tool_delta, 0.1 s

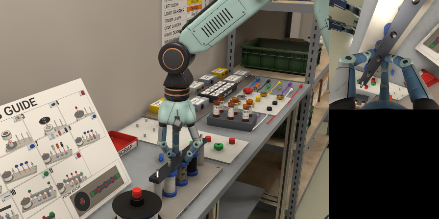R 29 451 881, 0 100 -1, -86 0 51, 17, tips 0 -32 146, 6 6 146, -6 6 146. Base. Camera 543, 0 35 94, 100 0 0

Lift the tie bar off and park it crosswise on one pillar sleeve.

R500500493500500500484t500512495i488489491m515489490 B500500500
